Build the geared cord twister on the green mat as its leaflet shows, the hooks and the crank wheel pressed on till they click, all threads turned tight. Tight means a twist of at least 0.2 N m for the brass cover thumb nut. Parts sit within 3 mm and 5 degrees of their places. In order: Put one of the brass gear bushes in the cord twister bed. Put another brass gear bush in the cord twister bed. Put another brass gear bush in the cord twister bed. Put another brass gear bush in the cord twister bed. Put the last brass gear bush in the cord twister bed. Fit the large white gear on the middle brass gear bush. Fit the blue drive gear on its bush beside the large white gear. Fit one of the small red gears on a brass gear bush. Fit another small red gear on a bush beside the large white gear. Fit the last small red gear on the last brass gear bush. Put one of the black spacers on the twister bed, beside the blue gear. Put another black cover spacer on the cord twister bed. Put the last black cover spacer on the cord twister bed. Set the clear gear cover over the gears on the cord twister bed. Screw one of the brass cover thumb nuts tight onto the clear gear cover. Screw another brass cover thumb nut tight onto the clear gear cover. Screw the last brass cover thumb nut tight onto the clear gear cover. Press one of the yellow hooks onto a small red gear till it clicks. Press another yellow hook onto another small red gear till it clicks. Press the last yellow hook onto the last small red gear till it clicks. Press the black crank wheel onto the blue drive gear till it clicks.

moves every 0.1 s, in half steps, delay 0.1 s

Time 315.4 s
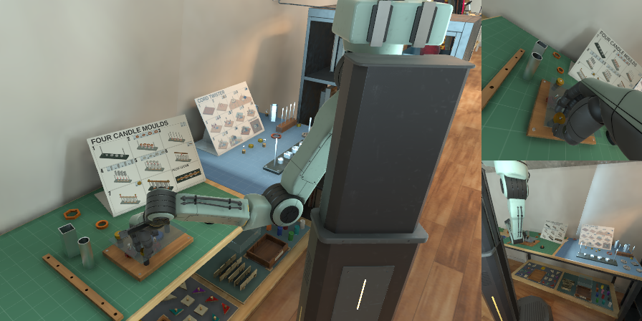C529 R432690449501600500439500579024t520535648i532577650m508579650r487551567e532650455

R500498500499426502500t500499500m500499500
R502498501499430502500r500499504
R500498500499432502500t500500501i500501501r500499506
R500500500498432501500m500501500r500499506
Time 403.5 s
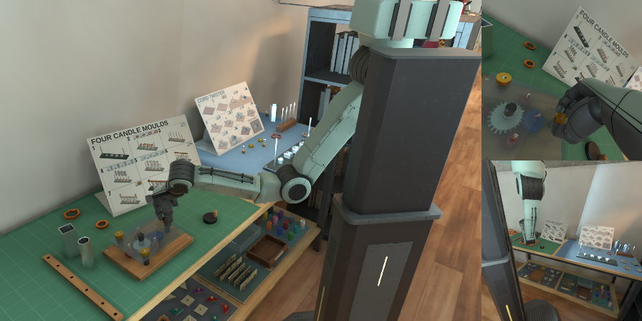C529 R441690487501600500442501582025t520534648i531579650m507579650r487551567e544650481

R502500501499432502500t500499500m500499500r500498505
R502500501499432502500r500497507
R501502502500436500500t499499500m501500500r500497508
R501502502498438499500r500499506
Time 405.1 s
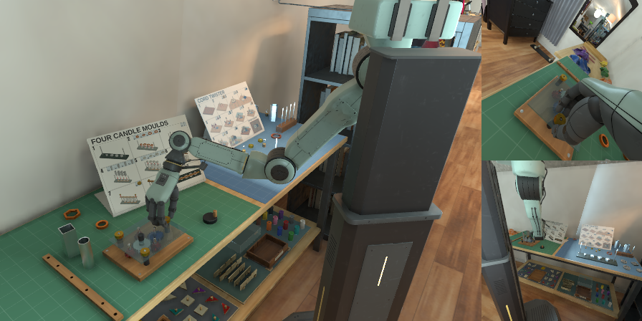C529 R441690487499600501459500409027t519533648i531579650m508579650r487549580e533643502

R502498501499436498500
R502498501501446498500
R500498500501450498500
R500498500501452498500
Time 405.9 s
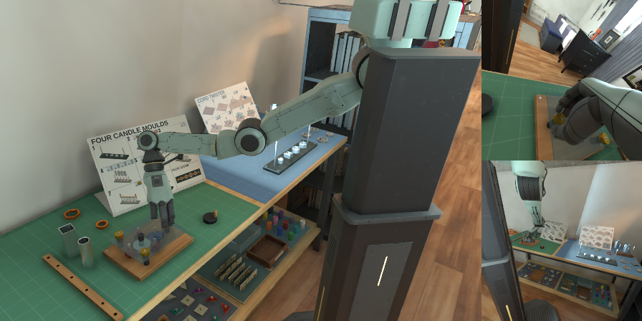C529 R441690488500600500531500405027t519533648i531579650m508579650r487549580e510620503

hold
Rt500501500i500498500m500499500
R498500499500502500500t500504500i500495500m500495500
R500500500500504500500i500495500
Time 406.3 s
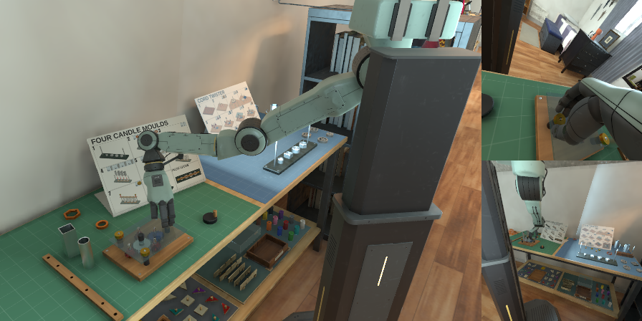C529 R441690488500600500531500405026t519533648i531579650m508579650r487549580e510620503

R502500501500506500500t500499500i500495500m500495500
R502500501500506500500t500505499i500497499m500498499
R500500500500504500500t502520494i499491497m499492497r500500497
R500500500500508500500t503529490i498488495m499489494r500500496
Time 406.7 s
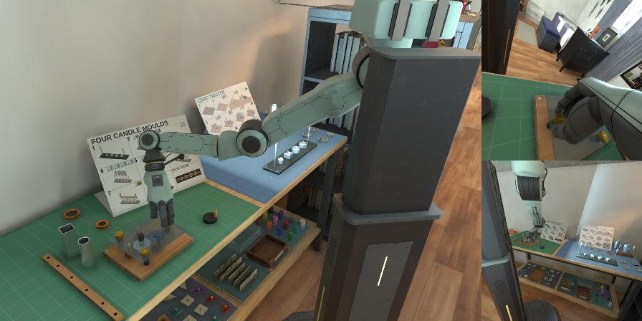C529 R441690488500600500527500404021t519534649i531574650m508575650r487549580e512621503

R500500500500526500500i498488496m499489495
R500498500500544500500t503529490i498486495m500488495r500500497
R502498499499552502500t504530489i497485495m500487495r500500497
R502498499499558502500t505535485i497482493m499484492r500500497
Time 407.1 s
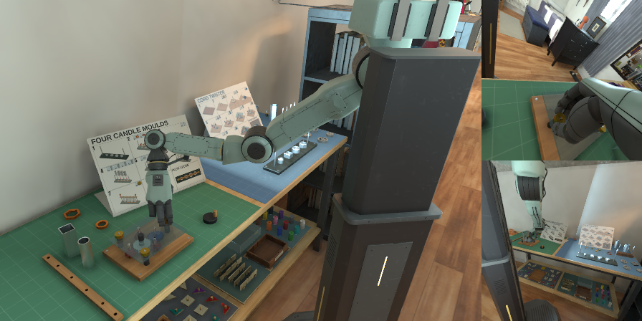C529 R441690488501600500508500400016t519538648i531573650m508573649r487549575e517628504

R501500498500566500500t505536485r500501497
R501500498500572500500r500501497
R501498496499576502500t506535486m500484493r500501497
R501498496501576502500
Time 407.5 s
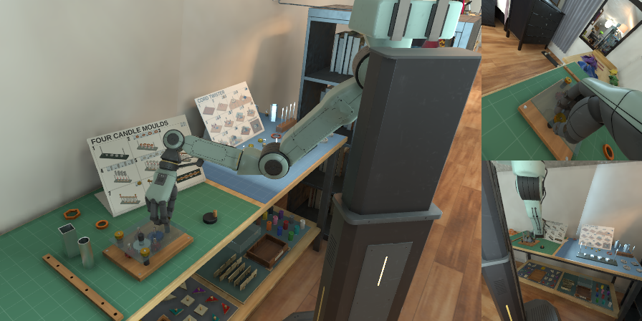C529 R441690488501600500459500409015t519538648i532572649m507573649r487550571e532642502

R501498496502574501500t506532487i496485495m500485494r500501498
R501498496500570500500t505531488i496486495m499486494r500501498
R501498496499568502500t505529489i496487495r500501498
R501500496501568502500t505527490m500487494r500501499
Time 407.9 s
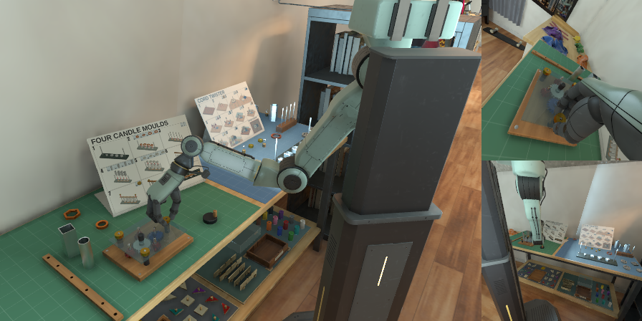C529 R441690488501600500416500445016t518538648i532572650m508574649r487551568e547651498

R501500496502566501500i497487495
R501498496502562501500t505526491m500488495
R501498496502562501500t506526491
R499498498501564498500m499487494
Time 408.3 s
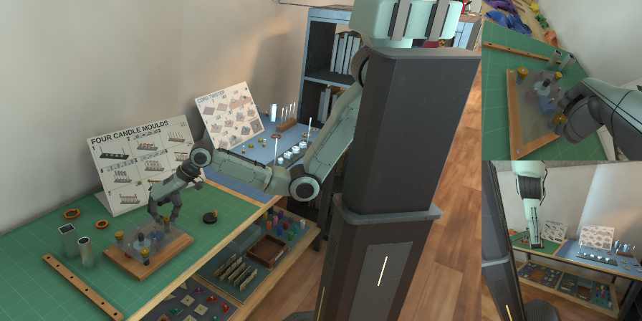C529 R441690487500600500400500493016t518538648i531573650m508574649r487552567e554655492

R501498496501564498500
R501498496502564501500t505528490i497485495m500486494
R499498496502566501500
R499498496502570499500t505529489i497484494
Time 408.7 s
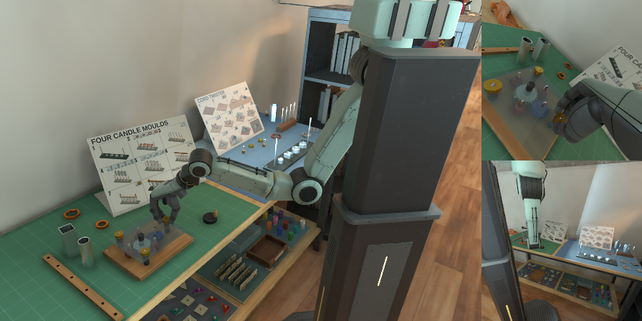C529 R441690487499600499409500542016t519538648i531573650m508574649r487552567e554655487

R499500496502572499500t505528489
R499500496501574498500t505527490i497484494
R499498498501576498500m499486494
R499498498501576496500
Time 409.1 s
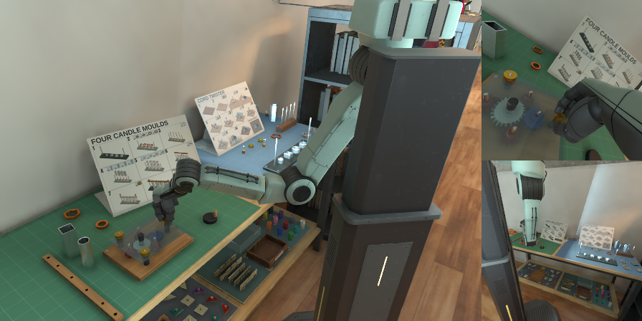C529 R441690487499600499445500583016t519538648i531573650m508574649r487552567e545650481

R499498496501576496500
R499498498501574498500
R499498498501558498500
R501498498501528498500
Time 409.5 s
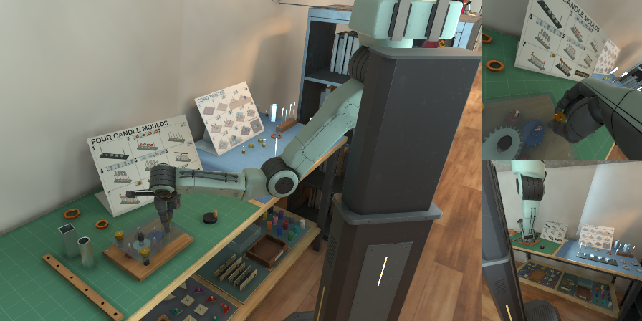C529 R440690487499600500500500600016t520538648i531573650m508574649r487552567e529639476

hold
hold
R501498498499496498500t503520494i498488496m500490496
R499498498499494498500t501507498i499496499m500497499
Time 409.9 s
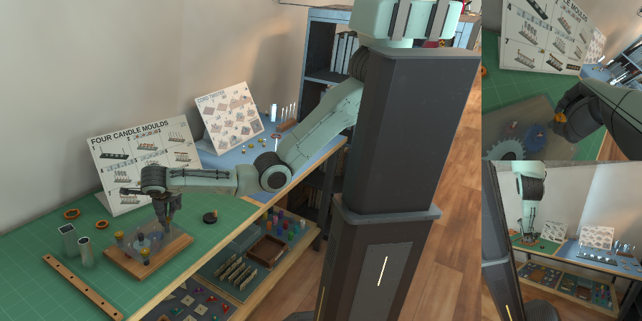C529 R440690487499600500513500599016t520538648i531573650m508574649r487552567e525635475

R499498498501494498500t499500500i500501500m500501500
R501498496500490500500t500499500
R501500498500464500500
R500500500500438500500t500499500i499500500m500500499
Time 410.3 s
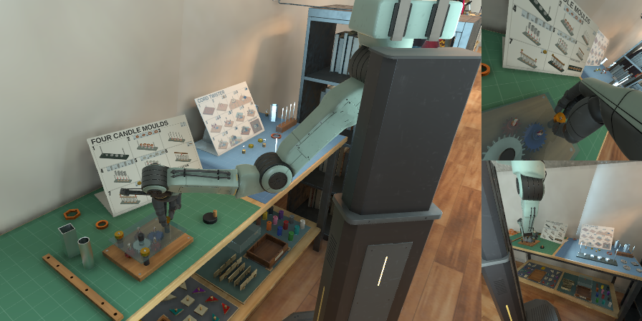C529 R440690487500600500507500600020t520537648i532576650m508576650r487552567e526636476

R502500501500426500500t500497500i499502500m500502500
R502500501500422500500t500496499i500503499m500503499
R502500499500422500500
R502502501500424500500t500499500m500501500r500499502
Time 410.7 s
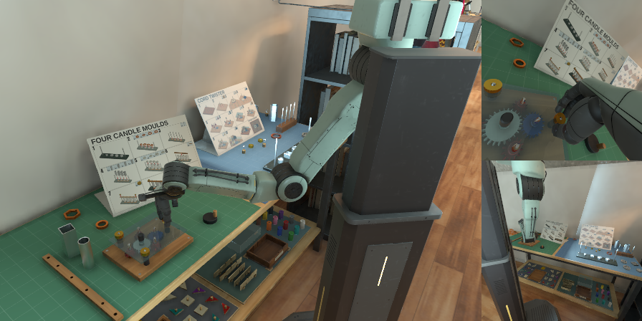C529 R441690487500600500456500590024t520534648i531578650m508579650r487552567e540647480

R501502502499428502500m500499501r500498504
R502500501499430502500r500498505
R502500501499434502500r500499506
R501502502500436500500i499500501r500499506
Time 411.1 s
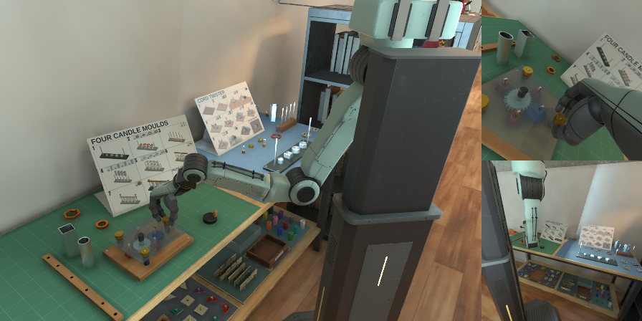C529 R441690487500600500414500551026t520533648i531579649m508579650r487550571e552654486

R501502502498436499500
R499502502498438499500
R501502502498438499500m500501500r500500501
R501500502498436499500r500500502
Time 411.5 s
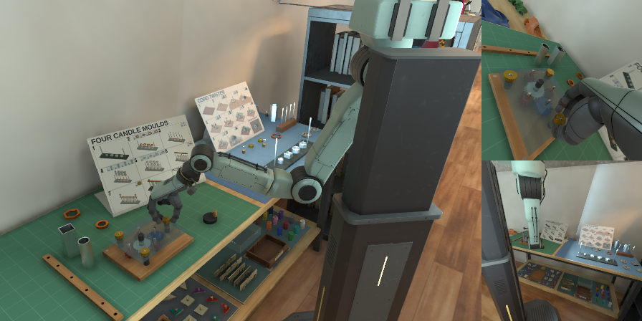C529 R441690487500600501400500505026t520533648i531579650m508579650r487549577e554655491

R499500502498436499500
R499502502498436499500r500500502
R501502502498434499500
R500500500498430499500
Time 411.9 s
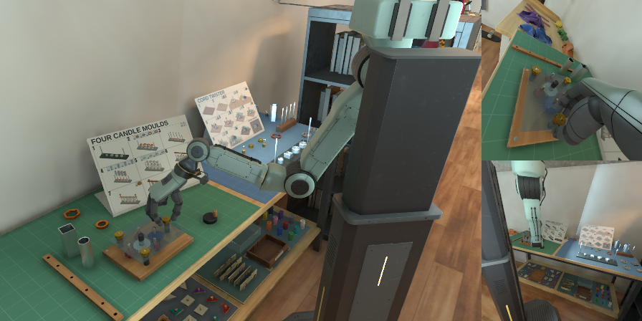C529 R441690487499600501410500456027t520533648i530579650m508580650r487549579e549653496

R500500500499428498500
R499500502499426498500
R499500502499426498500
R499500502501426498500
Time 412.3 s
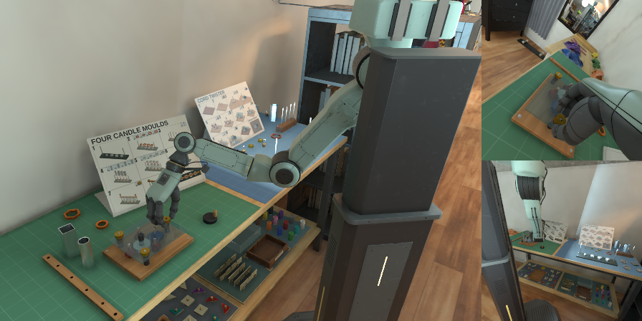C529 R441690487499600500447500415027t520533648i530579650m508580650r487549580e537646501

R499498502501428498500
R500498500499436498500
R500498500499446498500
R500498500501450498500
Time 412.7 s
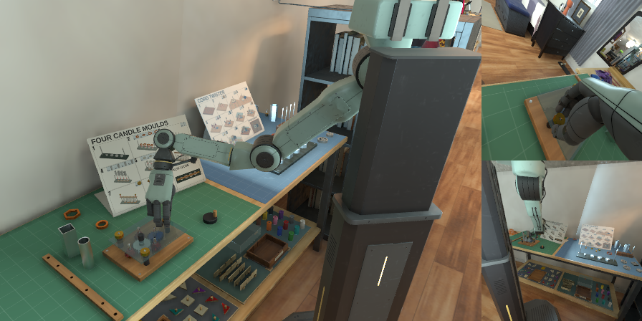C529 R441690488499600500498500400027t520533648i530579650m508580650r487549580e521632504

R500498500502452499500
R500498500501470498500
R500498500501490498500
hold
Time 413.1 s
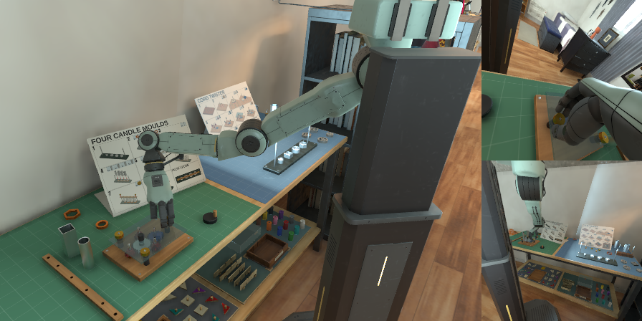C529 R440690488500600500530500405027t520533648i530579650m508580650r487549580e510620503

hold
R502500501500502500500i500497500m500498500
R500500500500504500500t500503501i500494500m500495500
R500500500500506500500i500494500m500495500
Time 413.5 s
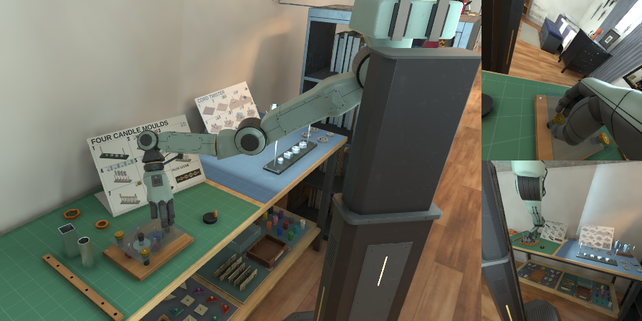C529 R441690488500600500530500405026t520533648i530578650m508579650r487549580e510619503

R502500501500506500500t500504500i500495499m500495499
R502500501500506500500t500506498r500500499
R500500500500508500500t502519494i499490496m500493496r500500497
R500500500500526500500t503527490i498487495m500489494r500500496
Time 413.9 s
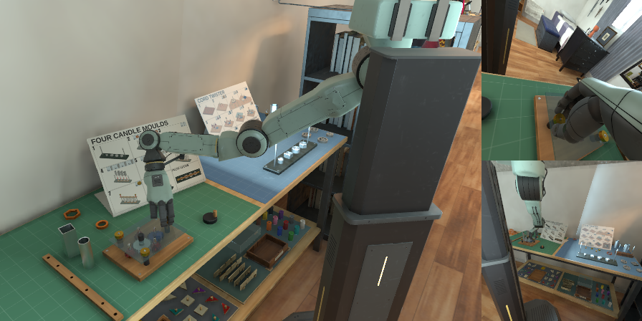C529 R441690488500600500526500403020t519535649i531574650m508574650r487549580e512622503

R502500501499548502500r500500496
R502498499499556502500t503526491i497487496m499489496r500500497
R501498498500558500500t504531488i497484494m499486494r500500497
R501498498500566500500t506534486i496482493m499484493r500500497
